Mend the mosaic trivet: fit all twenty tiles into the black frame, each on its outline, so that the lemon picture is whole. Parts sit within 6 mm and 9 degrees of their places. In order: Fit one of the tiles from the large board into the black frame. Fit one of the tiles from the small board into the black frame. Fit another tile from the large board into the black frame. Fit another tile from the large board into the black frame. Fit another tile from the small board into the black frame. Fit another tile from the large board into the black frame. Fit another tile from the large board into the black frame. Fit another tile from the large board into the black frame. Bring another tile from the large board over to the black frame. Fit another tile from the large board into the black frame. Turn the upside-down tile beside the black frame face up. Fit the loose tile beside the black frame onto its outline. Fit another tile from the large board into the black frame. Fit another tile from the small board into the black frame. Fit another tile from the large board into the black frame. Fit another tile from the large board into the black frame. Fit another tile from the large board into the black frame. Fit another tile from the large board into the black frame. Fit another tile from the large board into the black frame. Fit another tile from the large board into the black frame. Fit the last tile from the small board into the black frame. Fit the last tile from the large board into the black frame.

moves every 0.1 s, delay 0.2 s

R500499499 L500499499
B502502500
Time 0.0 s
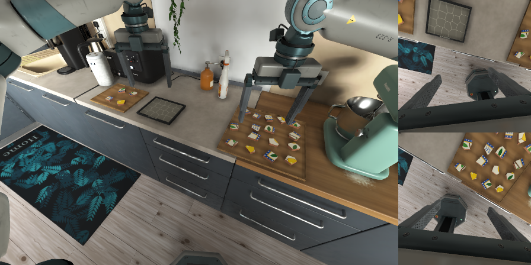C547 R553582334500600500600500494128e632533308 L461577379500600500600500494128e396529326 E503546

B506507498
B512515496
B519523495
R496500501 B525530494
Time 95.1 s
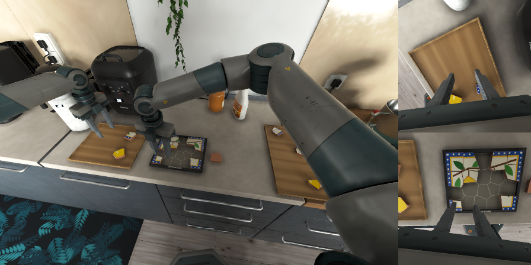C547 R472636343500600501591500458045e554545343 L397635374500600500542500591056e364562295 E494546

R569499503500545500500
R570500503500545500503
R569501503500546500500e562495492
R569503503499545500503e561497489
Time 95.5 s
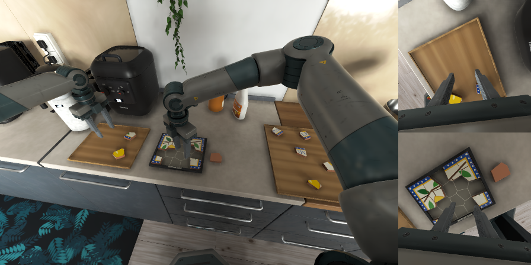C547 R493635345500600501560501420053e575542343 L397635374500600500542500591056e364562295 E494546

R565507503499543499500e558499487
R560512503500539500500
R549515502500533500500
R539515502500526500500
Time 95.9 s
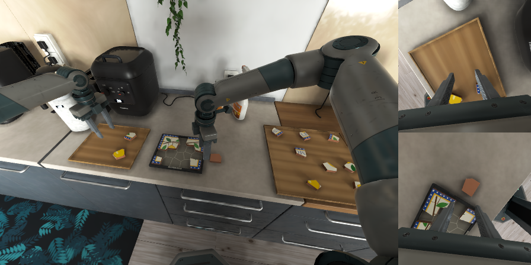C547 R515638346500600500514500401056e595542339 L396635374500600500542500591056e364562295 E494546

R527512500500517499500
R517508500500510499500
R508504499500505499500
hold
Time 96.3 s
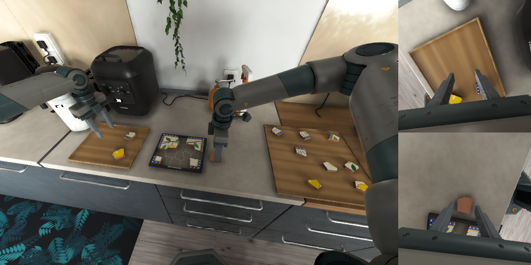C547 R525642347500600500489500401056e604545336 L396635374500600500542500591056e363562295 E494546

hold
hold
R502501499499500494500
R502502500498499487500
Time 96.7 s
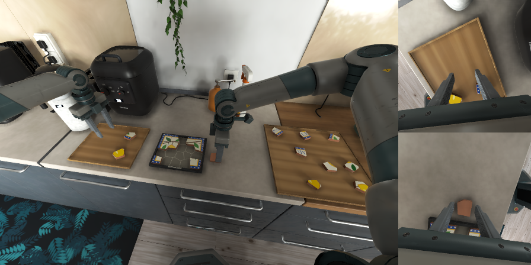C547 R526642347500600500487500401056e605545336 L396635374500600500542500591056e364562295 E494546

R503504500497499477500
R502504499497499470500e422492520
R503505499496500465500
R503505498496500463500
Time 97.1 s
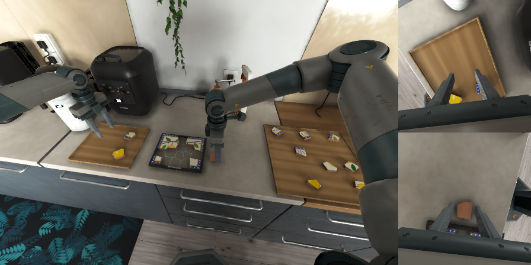C547 R527644347521598497488500401056e590543340 L396635374500600500542500591056e363562295 E494546

R504506498496500463500
R504506498497500466500
R504505499498500472500
R503504499498499480500
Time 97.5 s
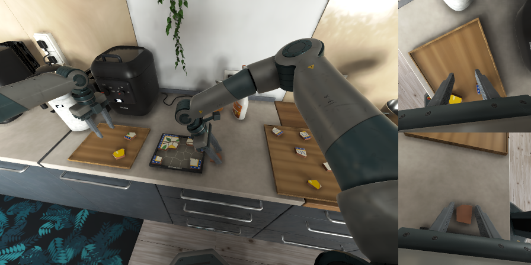C547 R528646346558581492488499401056e561547344 L397635374500600500542500591056e364562295 E494546

R502502499499499488500
R502501499500499494460
R501500499500500498460
R501500499500500500460
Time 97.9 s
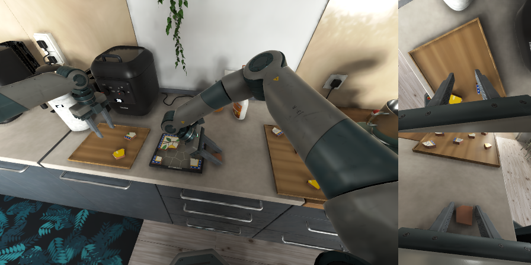C547 R528648346572568491488500401043e549552343 L397635374500600500542500591056e364562295 E494546

R501500499500500500490
R501498499500500500490
R501491499500500500490
R502482499501500501500
R502476499501500507500
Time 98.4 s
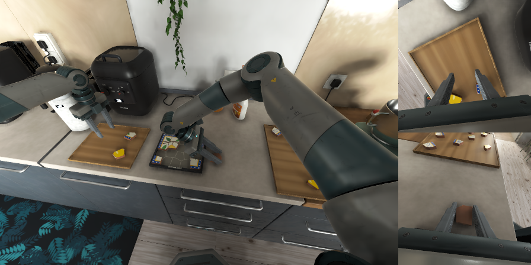C547 R528647346573568491488500401043e548552343 L397635374500600500542500591056e364562295 E494546

R502476499502500514500
R501482499503500524500
R501490499503501531500
R501496499504501536500e587484494
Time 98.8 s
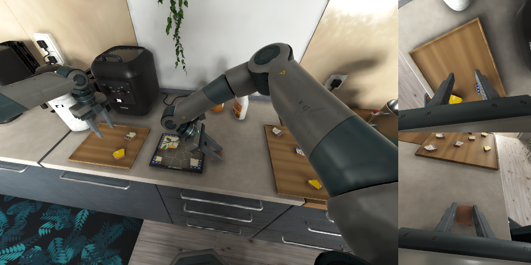C547 R529641346567574493488500401043e559544343 L397635374500600500542500591056e364562295 E494546

R501498499504500539500e594492488
R501499499504500539500
R500499499504500540500
R500499499504500539500
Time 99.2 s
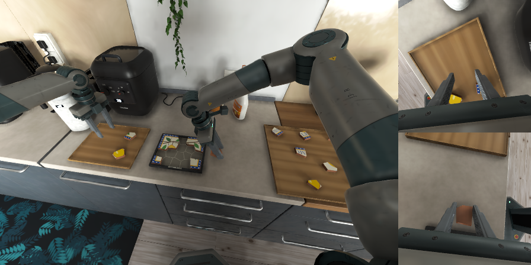C547 R529639346532595496488500401043e588539340 L397635374500600500542500591056e364562295 E494546

R501499499505500539500
R501499499505500539500
R501499499505500540500e583539448
R501499499504500540500
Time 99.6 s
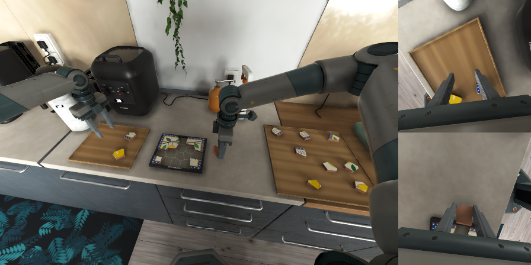C547 R528639347488599501488500401043e620548328 L396635374500600500542500591056e364562295 E494546

R501499499504500540500
R500499499504500539500
R500499499505501537500
R501499500505501533500
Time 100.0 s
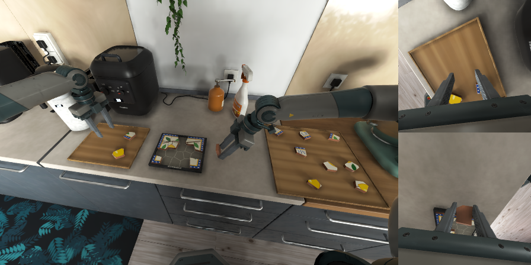C547 R528638346446584505489499401043e643560310 L396635374500600500542500591056e363562295 E494546

R501500500504501530500e522539463
R501500501504501527500
R500500501503501524500
R500500500503501520500
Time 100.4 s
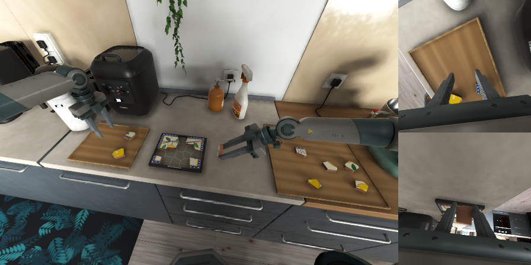C547 R528639346419558509489499401043e652574296 L396635374500600500542500591056e363562295 E494546

R501507500503501514500
R500518499502500508500
R500523499
R499520498
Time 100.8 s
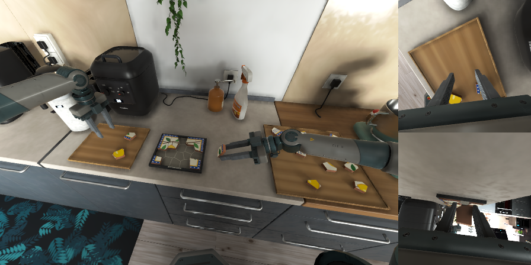C547 R528641347409539511488500401043e653587289 L396635374500600500542500591056e363563295 E494546

R499512499
R499505499500500500532
hold
hold
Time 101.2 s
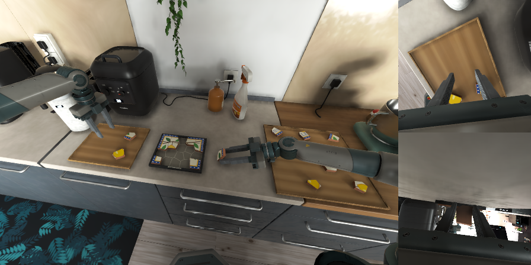C547 R528647347408537511488500401043e652592288 L396636374500600500542500591056e363563295 E494546

hold
hold
hold
hold
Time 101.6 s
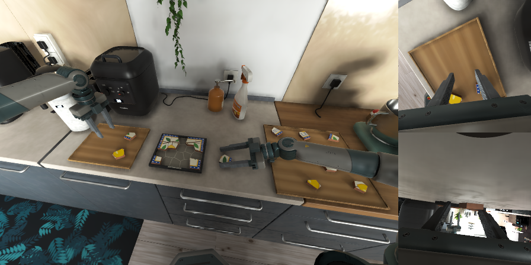C547 R528647347408537511488500401075e651592288 L396635374500600500542500591056e363563295 E494546

R500492499
R500483499
R501478499500500496500
R501479498499500490500
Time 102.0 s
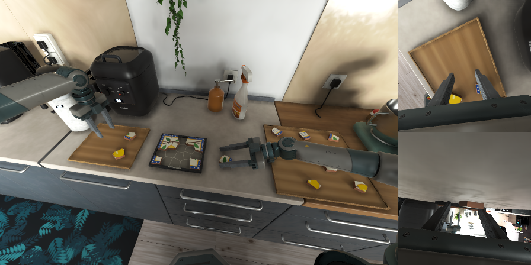C547 R528646347408537511488500401075e652591288 L396635374500600500542500591056e363563295 E494546

R501482498498500484500
R502483498498500480500
R503482498498500478500e495453524
R504485498497499475500e489462526
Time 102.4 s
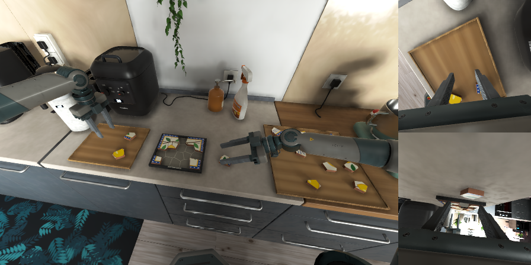C547 R528639346414550510488500401075e653577294 L396635374500600500542500591056e363563295 E494546

R505490499496500471500e481467532
R505495500496500467500
R506498501496501464500
R506499500496501464500
